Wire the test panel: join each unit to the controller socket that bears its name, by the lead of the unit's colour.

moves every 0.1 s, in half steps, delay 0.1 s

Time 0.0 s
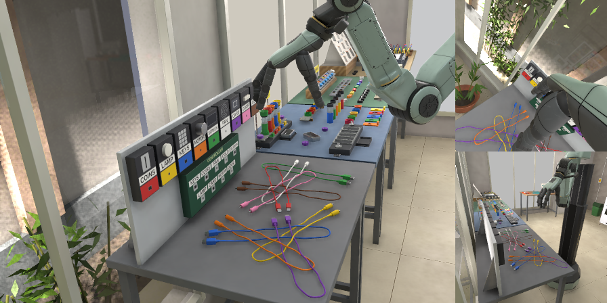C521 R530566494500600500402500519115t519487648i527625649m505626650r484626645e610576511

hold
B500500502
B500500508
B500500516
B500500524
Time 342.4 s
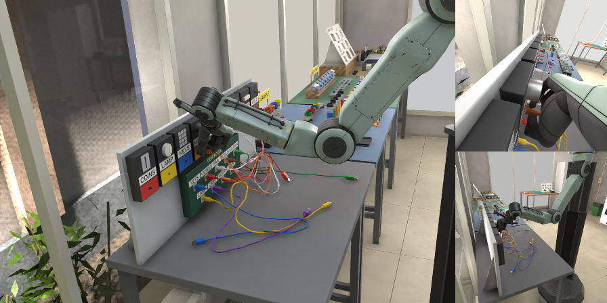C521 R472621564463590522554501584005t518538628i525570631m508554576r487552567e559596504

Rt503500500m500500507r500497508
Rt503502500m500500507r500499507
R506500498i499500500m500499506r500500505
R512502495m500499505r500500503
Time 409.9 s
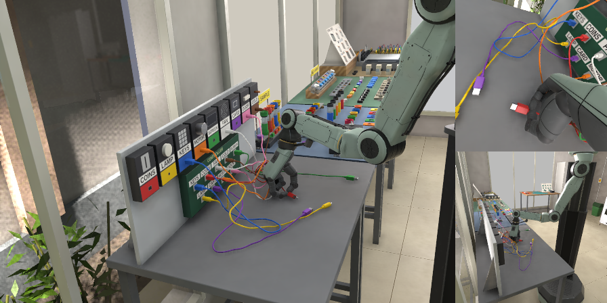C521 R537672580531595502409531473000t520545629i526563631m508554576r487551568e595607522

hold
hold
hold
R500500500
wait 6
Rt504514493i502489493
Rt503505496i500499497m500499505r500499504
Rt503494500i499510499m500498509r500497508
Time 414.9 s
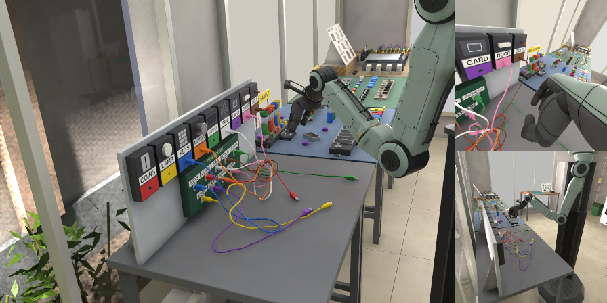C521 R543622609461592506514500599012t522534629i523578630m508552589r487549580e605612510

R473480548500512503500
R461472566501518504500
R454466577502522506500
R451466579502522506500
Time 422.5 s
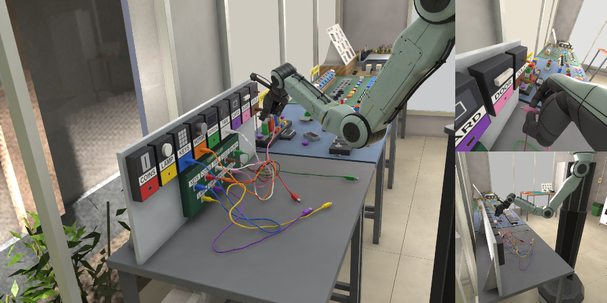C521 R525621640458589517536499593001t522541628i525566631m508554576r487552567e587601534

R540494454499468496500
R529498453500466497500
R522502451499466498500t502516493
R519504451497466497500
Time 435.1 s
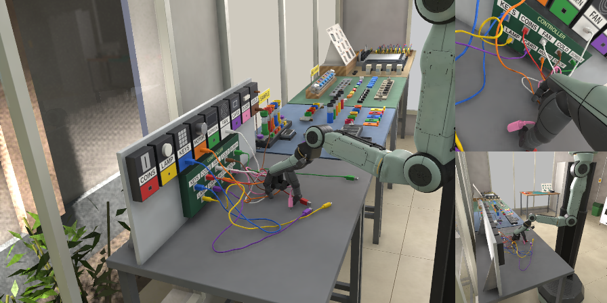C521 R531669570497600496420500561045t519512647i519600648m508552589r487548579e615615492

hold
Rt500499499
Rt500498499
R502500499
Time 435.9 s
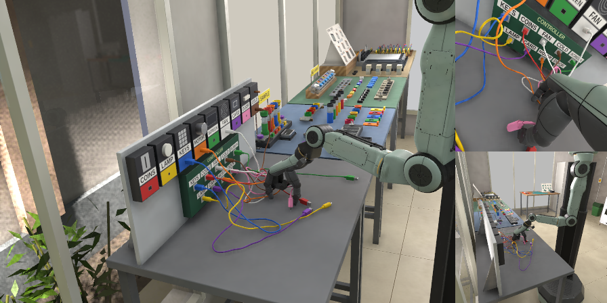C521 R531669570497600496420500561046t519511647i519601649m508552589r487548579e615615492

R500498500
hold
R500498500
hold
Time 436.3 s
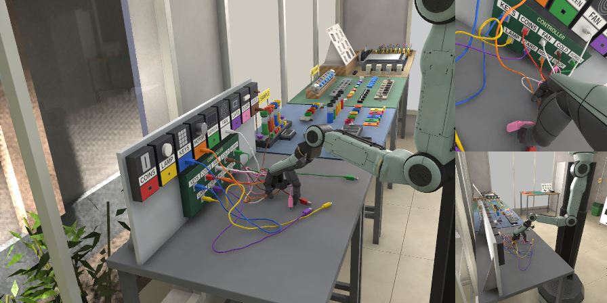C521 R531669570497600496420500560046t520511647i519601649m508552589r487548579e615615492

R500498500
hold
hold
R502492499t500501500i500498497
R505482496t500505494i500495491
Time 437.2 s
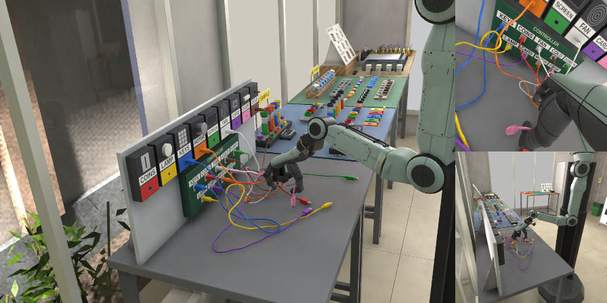C521 R532659568495600497420497560028t522523630i522588631m508552589r487548579e617615490

R485448494504496515500t500510499i501490500
R475450498507496521500t500507500i500495500
R465466505508496522500i501495500
R456484510509496521500t501500500
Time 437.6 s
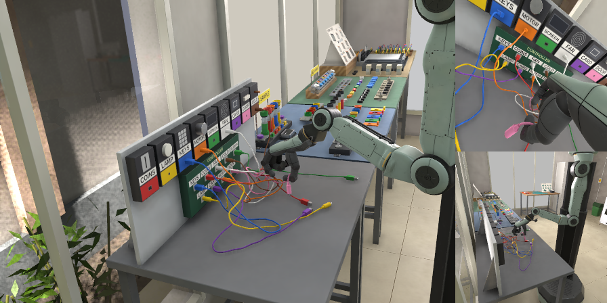C521 R527649568481598502420483557014t522533629i523579631m508552589r487548579e618615489

R449500516508498519500t501500500
R444510520508500519500t500502500
R445514522508500516500t500501499i500497499
R451514519507498515500t500507497i501491496m500500497r500501498
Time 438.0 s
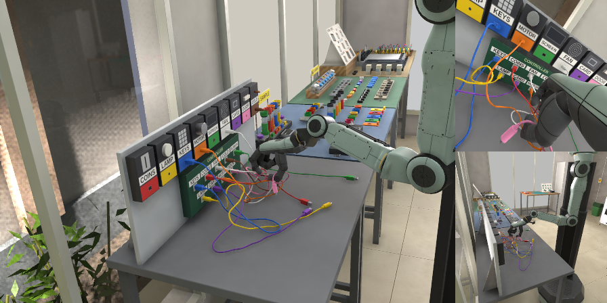C521 R514650572468594507422469555011t522534629i524576631m508552589r487548579e616615492

R465510514506498513500t500501500i500499500m500500501r500500501
R478508508505500509500t500500501i500504501r500500501
R490504503i499505502
hold
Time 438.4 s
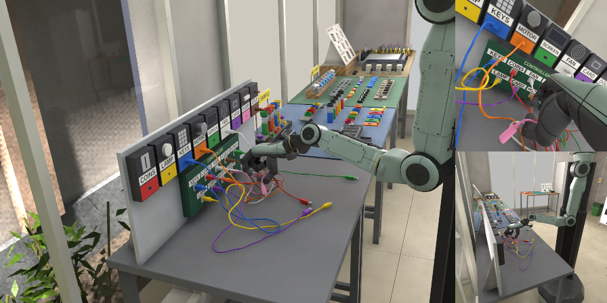C521 R508651575462592510424463553010t522536629i524576630m508552590r487548580e614615494

hold
hold
R510502497499500496500i500501500
R521506491496502493500t499495500i499505500
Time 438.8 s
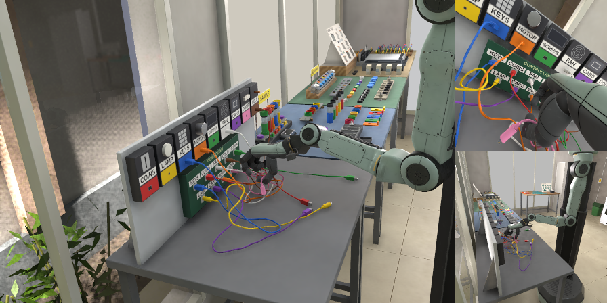C521 R509651574463592510424464553010t522535629i523577631m508552590r487548580e614615493

R534510482494502487500t499490501i499508499
R548512476492502481500t500486501i499510500
R551514476491502476500t499485502i498510503
R546516477490500475500t496485507i497510508
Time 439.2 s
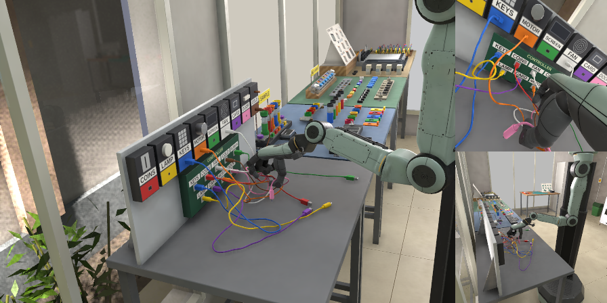C521 R519654570475597505421477556031t522520630i522588632m508552590r487548580e617615490

R536520481487500475500t497491513i498509513
R525522487487500475500t499496514i499506514
R518522493487500475500t502496511i500508510
R513522494486500473500t503494506i500510505
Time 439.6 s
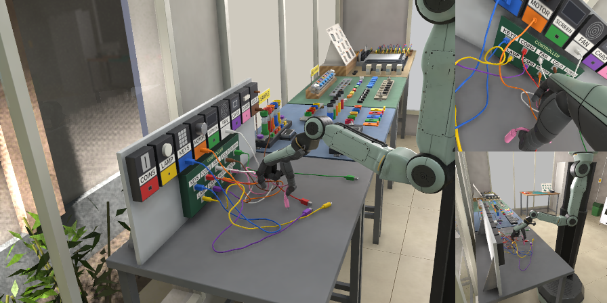C521 R526659566492600497419495558046t519510645i520599647m508552590r487548580e616615491

R511518494486500473500t502496502
R509516495487500475500t500497500
R506510498487498475500
R502504499487498475500t498499500
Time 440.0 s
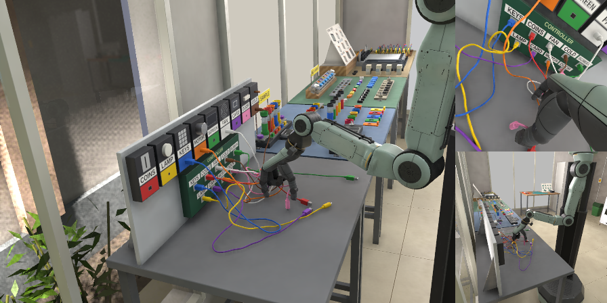C521 R529663564514598485420520557056t521505649i519608650m508552590r487548580e608614499

R498500501487498475500
R498498501488498476500
R500496500492500481500
R502496499493500485500
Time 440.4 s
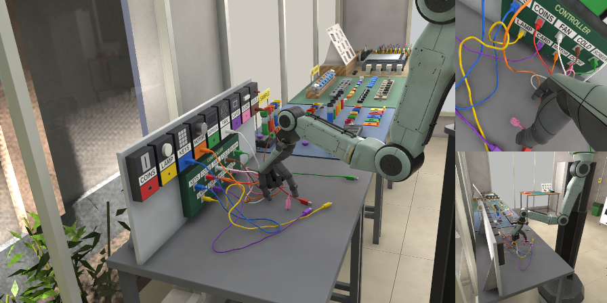C521 R530662564531592477425538554057t519504649i519608650m508552590r487548580e600612507

R505496496495498491500
R505494496496498495500
R506496498497500497500
hold
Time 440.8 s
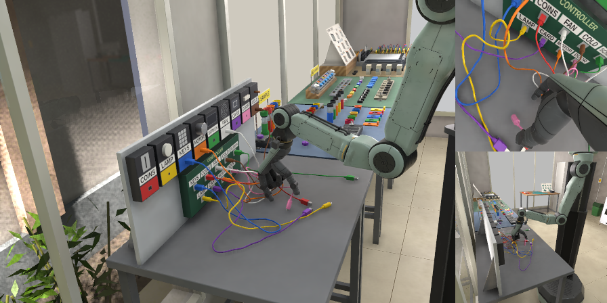C521 R531661564536590475426544552057t519504649i519608650m508552590r487548580e598611508

R500498500
hold
hold
hold
R500492500501500502500t500503500i500497500
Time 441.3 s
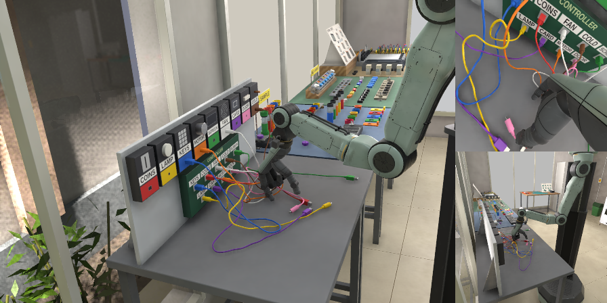C521 R531661564536590475427544552057t519504649i519608650m508552590r487548580e598611508

R500482500504500507500t500506500i500494500
R500468500506502513500t501508497i500491495
R500458500508502519500t500509490i500490489
R494456502513502528500t502511483i502491485
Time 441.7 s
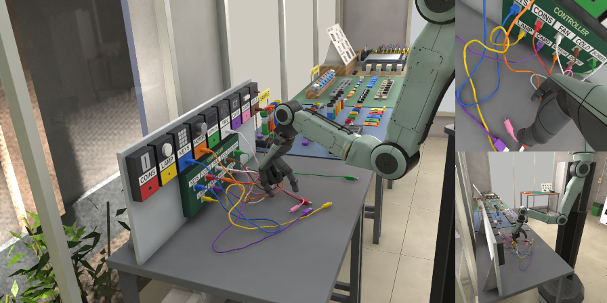C521 R531656564528593478424536554044t520512647i520599647m508552590r487548580e601613506

R488462505515502534500t502508484i502492486
R481472508519502542500t502508490i502492492
R475482513521500545500t501508496i502491497
R469490515520500540500t500510498i501490499
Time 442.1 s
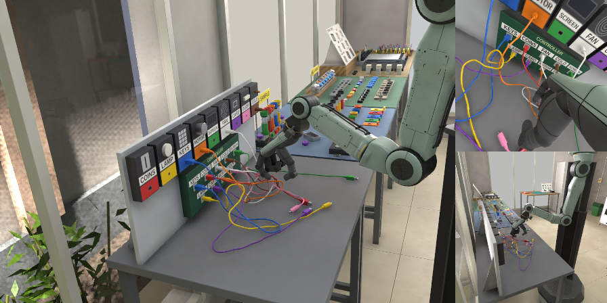C521 R526649566501600490418506557026t522524629i522587631m508552590r487548580e611615497

R463500518519500536500t500507500i501494500
R458512522515500531500i500495500
R455518524512500527500t500499500
R453520525512500524500t500500499
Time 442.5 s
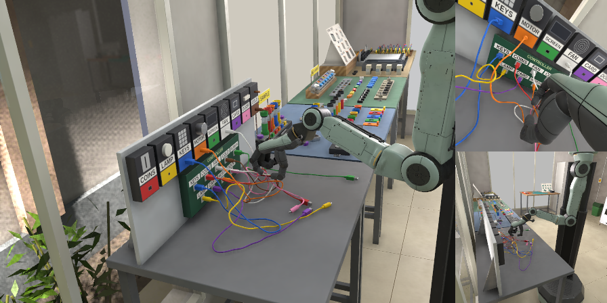C521 R518648570478598502420481556014t522533629i523579631m508552590r487548580e614615493

R457520523512500521500t500502500
R470514517510500515500
R482508510506500511500t501503499i501496498m500500498r500500499
R491504505t500501500i500500499m499500500r500500501
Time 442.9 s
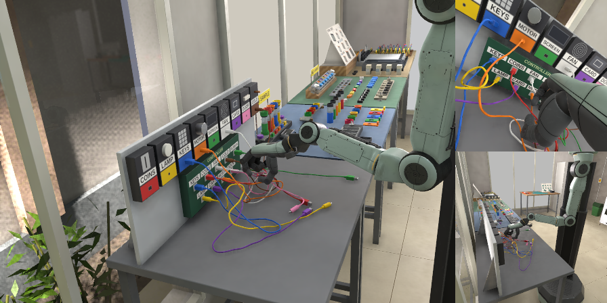C521 R508652575463593510424464554011t522534629i523577631m508552590r487548580e613615495

Rt500501500i500501500r500500501
Rm500500501
hold
R500502500
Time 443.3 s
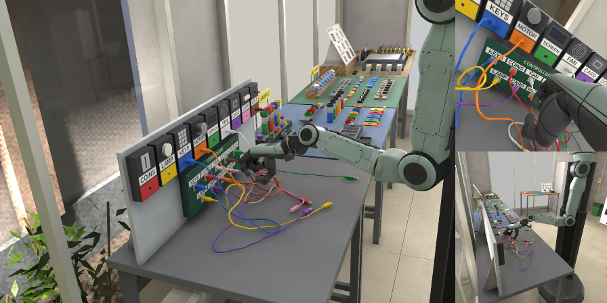C521 R507652576462592510424463554010t523536629i524577630m508552590r487548580e613615495

R497506503
R492508506
R486516511
R483522517
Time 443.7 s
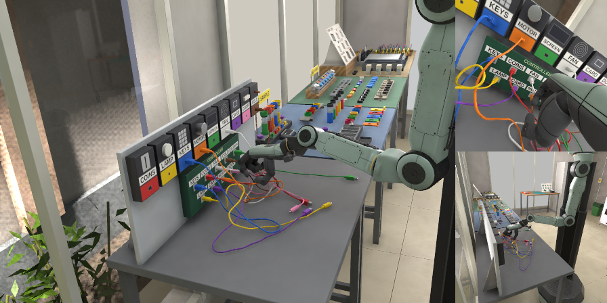C521 R505654577462592510424463554010t523536629i524577630m508552590r487548580e611615496

R481524518
R483522517
R487522513
R492518509
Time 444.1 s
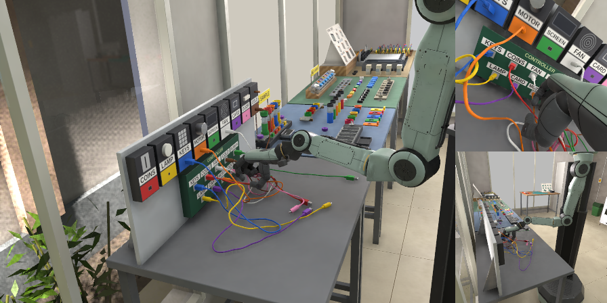C521 R502660581462592510424463553010t523536629i524577630m508552590r487548580e608614500

R497514505
R498508504
R498506501i500501501
R498504501
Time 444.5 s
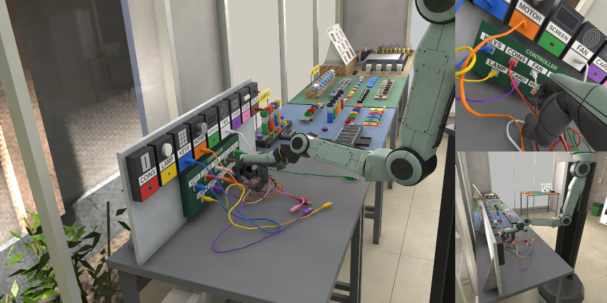C521 R501662582462592510424463553010t523536629i524577630m508552590r487548580e607614501

Ri499500501r500500499
Ri499500500
hold
Rt500502500i501497499
Rt500505500i501495500
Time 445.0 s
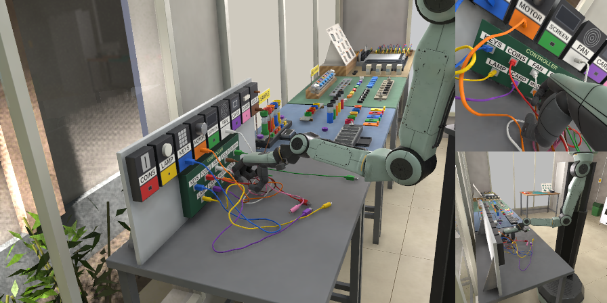C521 R501662582462592510424463553010t523536629i523577631m508552590r487548579e607614501

Ri501495500
Ri500495500
Ri500495500
R500500500i500495500
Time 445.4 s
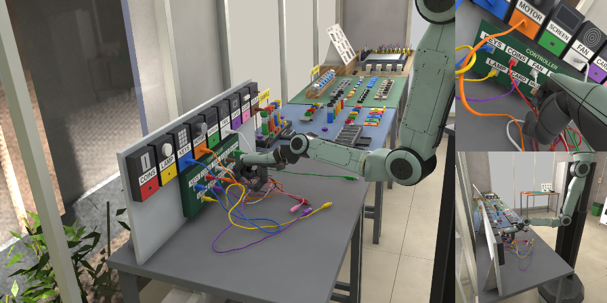C521 R501662582462592510424463553002t523541629i524570631m508552590r487548579e607614501

Rt500503500i501495500
Rt500504500i501495500
Rt500504500i501495500
Rt500504500i501495499
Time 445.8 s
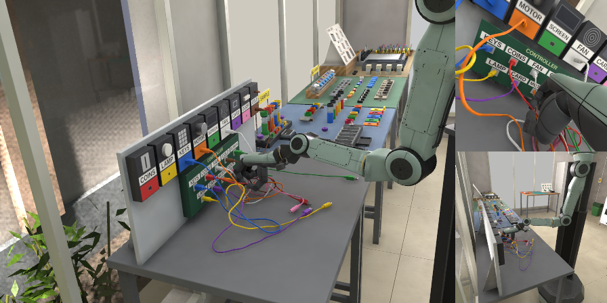C521 R501662582462592510424463554000t523543629i525565631m508552590r487548579e607614501

Rt500505500i501495499
Ri500495498
Rt500503498i500496498m500500499
Rt500507496i501492495m500500496r500500497
Rt501510494i502490493r500500496
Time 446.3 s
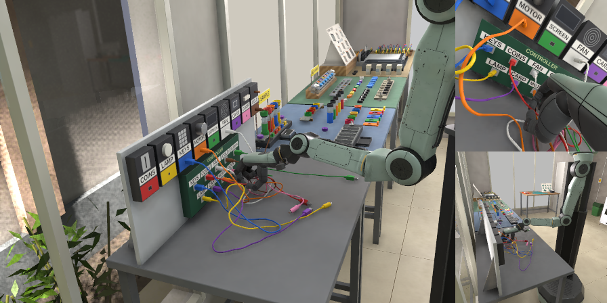C521 R501662582462592510424463554000t522545630i525563632m508552590r487548579e607614501

Rm500500496
Rm500500496r500500497
Rm500500496r500500497
Ri502491495m500500496r500500497
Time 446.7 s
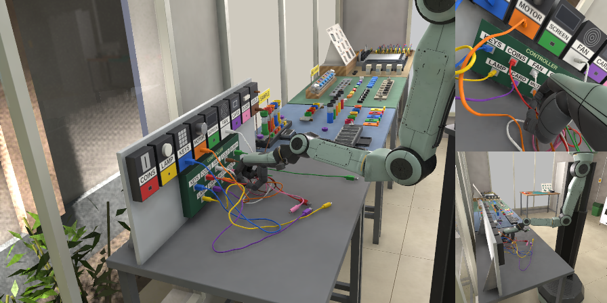C521 R501662582462592510424463554000t523546628i525562630m508553584r487548575e607614501

R502498499m500500496r500501497
R502496493m500500496r500501497
R503492485498500501500m500500497r500501497
R504486473497498503500m500501497r500501497
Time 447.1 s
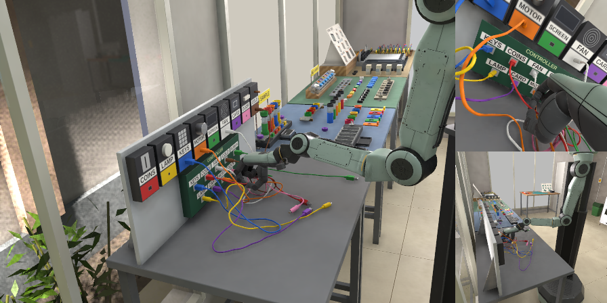C521 R501661581462592510424463554000t523546628i526562631m508553579r487549571e607614501

R508478465
R508476462497498503500r500502499
R506472464r500502499
R502468467496498501500
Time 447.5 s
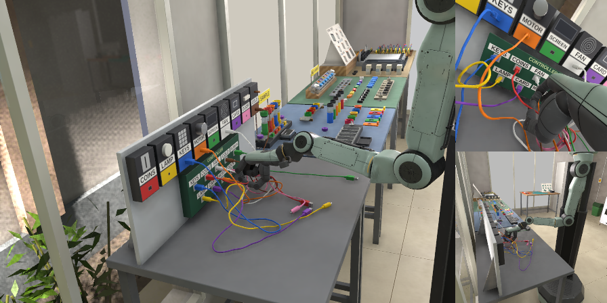C521 R503656573460591508424463554000t523546628i526562631m508554576r487551568e612615495

R499466470493496501500
R494462474491496502500
R492460478491498502500
R492458478493498501500
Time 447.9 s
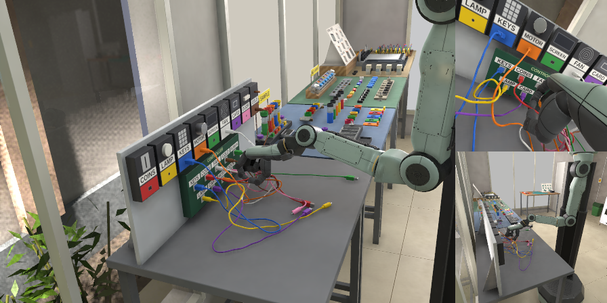C521 R502648567459591502424464554000t523546628i526562631m508554576r487552567e613615494

R492458481493496501500
R488456489493496504500
R486456496493498504500
R487454500491498502500
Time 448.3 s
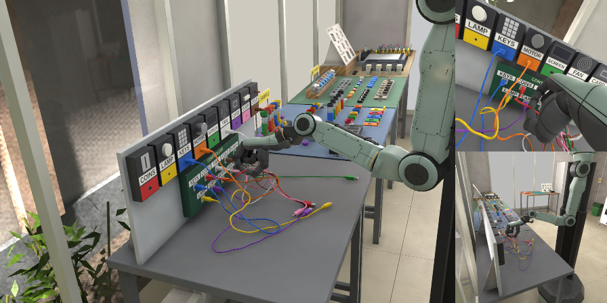C521 R500639563458591497423466554000t523546628i526562631m508554576r487552567e611615496

R487456503491496502500
R485456504493496501500
R487462503493498501500
R491472502
